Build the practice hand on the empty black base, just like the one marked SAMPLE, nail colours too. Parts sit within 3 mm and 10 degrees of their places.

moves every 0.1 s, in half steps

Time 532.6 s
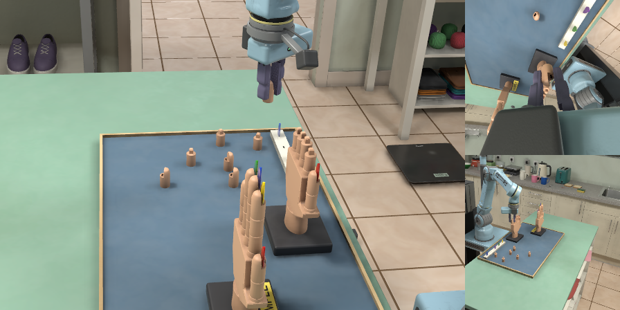C530 R521620499500600500576500565016e594562470

R545484431499574498500
R540494438500566500500
R529498454500550500500
R521498469499534498500
R511500482499520498500
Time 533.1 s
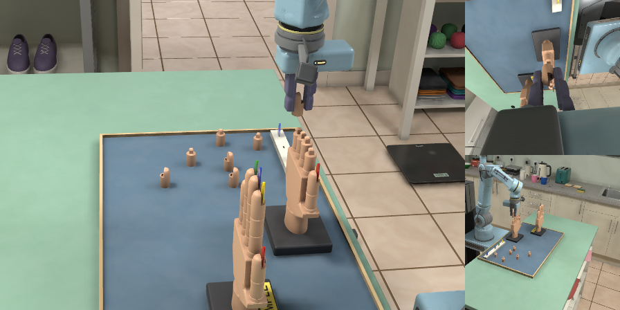C530 R529618487500600500597500522016e607559467

R508500488500512500500
R503500492500508500500
R502500495
R501502497500502500500
hold
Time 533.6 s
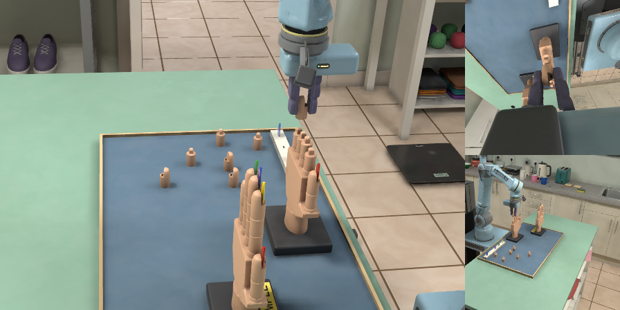C530 R530618485500600500599500517016e609559467

R500500500
hold
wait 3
R500508500500506500500
R499516503500510500500
R499520503
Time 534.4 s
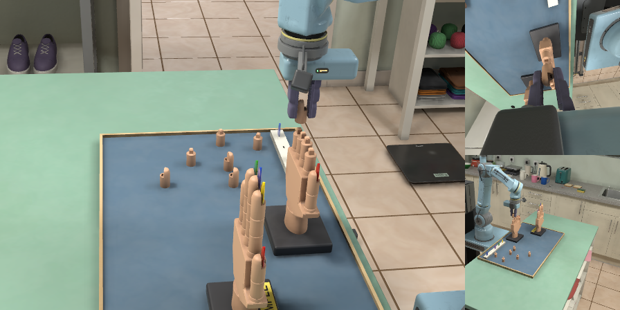C530 R530621485500600500599500513016e609559467

R500518500
R500514500
R500512500
R500512500
R500514500
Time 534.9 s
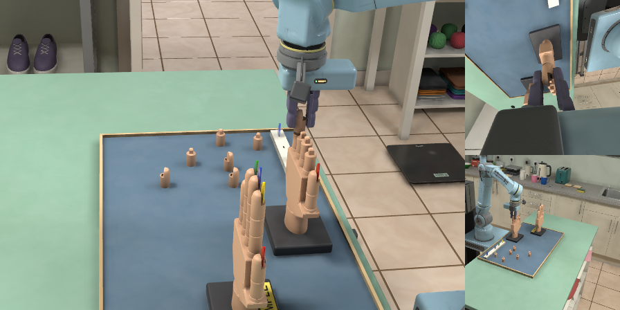C530 R530624485500600500599500513016e608559467

hold
hold
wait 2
R500502500500500500510
R500502500500500500507
hold
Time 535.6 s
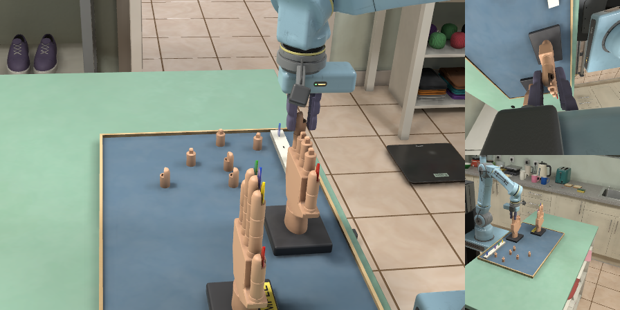C530 R530625485500600500599500513023e608559467

hold
hold
hold
hold
R497490499
R496480500
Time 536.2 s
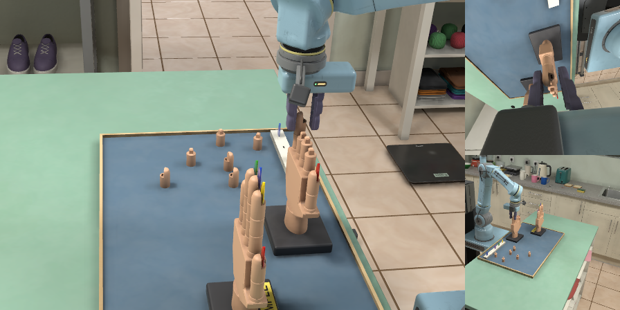C530 R530624485500600500599500513023e608559467

R497466499
R499456503
R501464513
R503482530500500500490
R504494553
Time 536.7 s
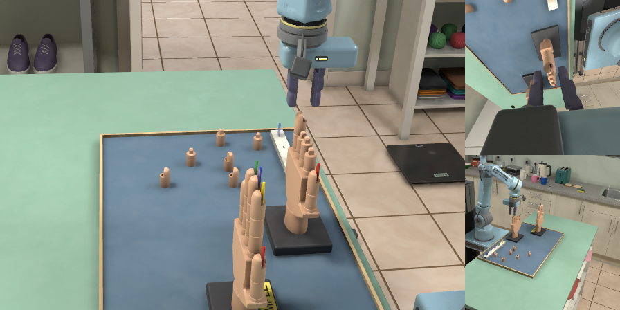C530 R529616488500600500599500513023e608559467

R507500574
R507506593500498500500
R508514600
R509534601500498500500
R508556600
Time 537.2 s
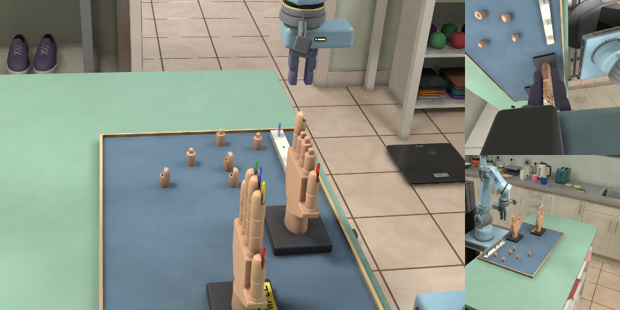C530 R532620512500600500599500514013e601560471

R507580587
R506596572
R505600544
R502598523
R501578506
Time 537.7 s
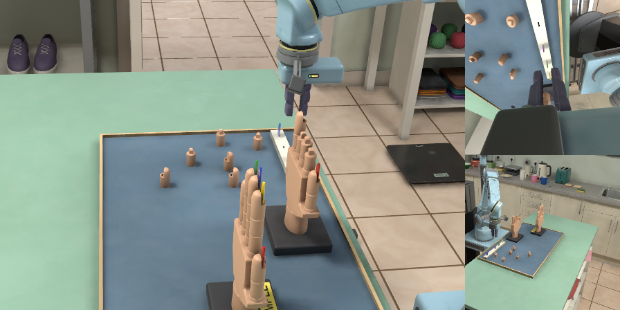C530 R534642528500600500599500514013e589564477

R501556502
R500536500
R500522500
R499510498500498500500
R500504500
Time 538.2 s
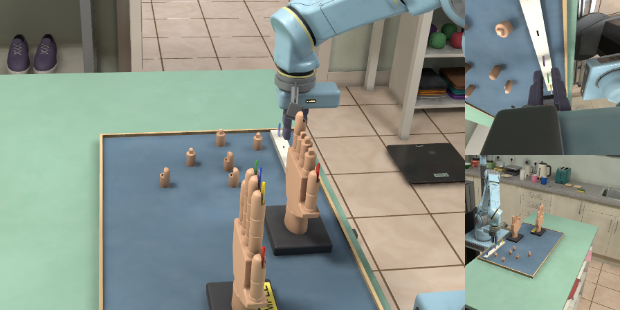C530 R534653529500600500599500515013e586566478

R500502500
hold
hold
hold
hold
R500510500
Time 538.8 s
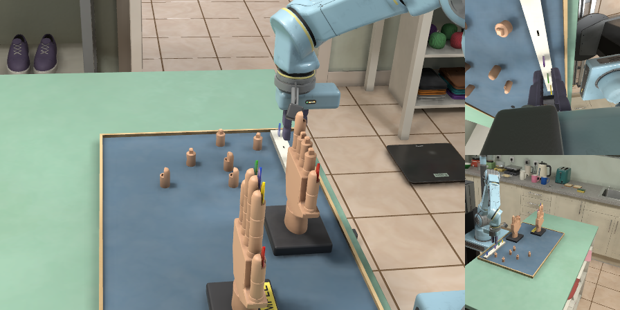C530 R534654529500600500599500515013e586566478

R502520499
R501528497
R502530499
R501524502
R503512501
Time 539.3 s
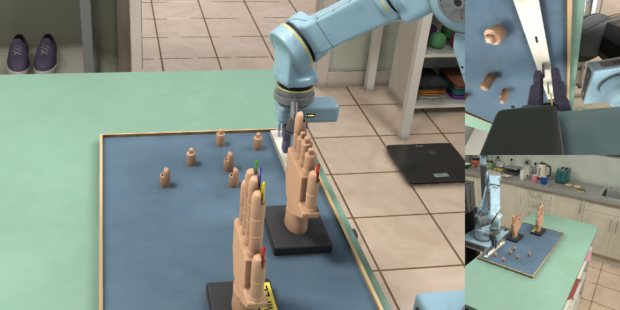C530 R534660529500600500599500515013e583567479

hold
hold
R500498500500500500487
hold
R500500500
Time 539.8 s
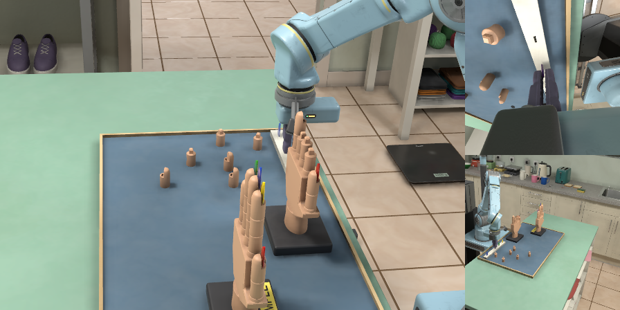C530 R534660529500600500599500515002e583567479

hold
hold
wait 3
R500498500
R500492500
R500478500
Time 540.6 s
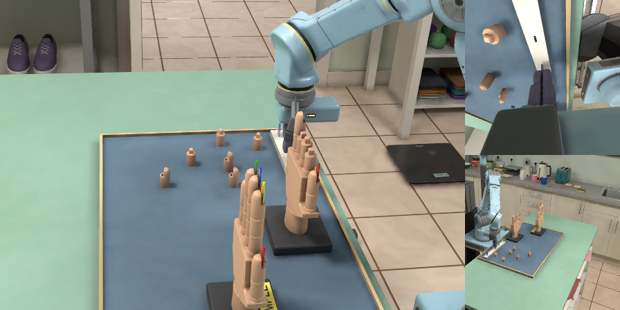C530 R534660529500600500599500515001e583567479

R500464500
R500442500
R500424500
R502408499
R500400496
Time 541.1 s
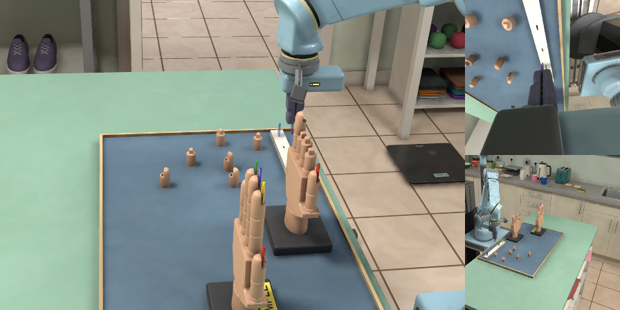C530 R534645529500600500599500515001e591564477

R499396483
R498396468
R498404444
R497418422
R499436406
